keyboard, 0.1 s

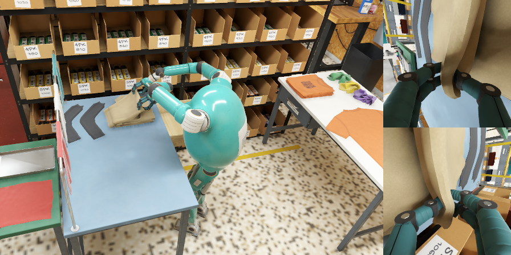R -272 1374 1939, -74 63 -25, -59 -78 -21, 4, tips 0 -11 145, 12 10 146, -12 9 146. L -213 1370 1758, -75 61 -26, 57 79 21, 2, tips 0 12 144, 12 -9 146, -12 -7 146. Base. Camera 2279, 6 65 76, 100 -10 0

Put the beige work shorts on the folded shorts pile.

R> d4 f3 w1 x4 L> d4 f4 w1 x2
